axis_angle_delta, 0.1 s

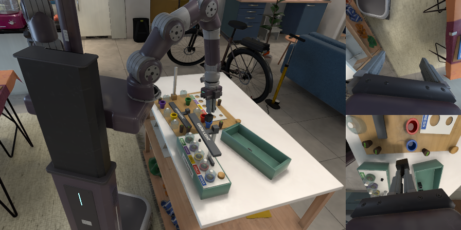R 291 -452 158, -11 -12 -99, 70 -71 1, 10. L 337 463 295, 0 0 -100, 0 100 0, 94. Base. Camera -691 -436 803, 80 14 -58, 22 -97 6

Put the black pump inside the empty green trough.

right position: -2.9 -5.2 1.5; rotation: -0.03 0.02 1.00 17.0; gripper: 0.8
left position: 0.0 -0.1 0.0; rotation: 0.76 -0.65 -0.02 0.1
base: 0.0 0.0 0.0
